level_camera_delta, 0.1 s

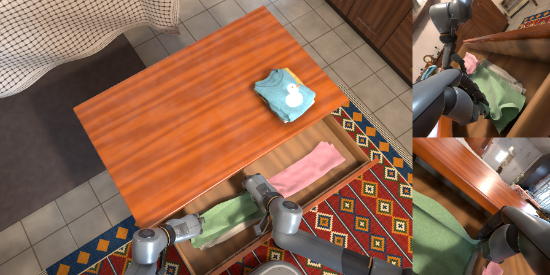R 135 1133 246, -8 98 16, -50 -18 84, 0, tips 15 48 120, 24 56 125, 6 54 124, -13 50 121. L -56 1124 125, 6 96 27, -95 14 -30, 0, tips 12 -49 120, 24 -52 124, 6 -59 126, -13 -49 121. Base. Camera 1834, -1 93 36, 100 1 0

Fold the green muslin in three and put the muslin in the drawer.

R502491496499500500500t505521488i498481491m500491496r500500500 L502493497498503499500t508478488i499516492m500512494r500500500 B500500500
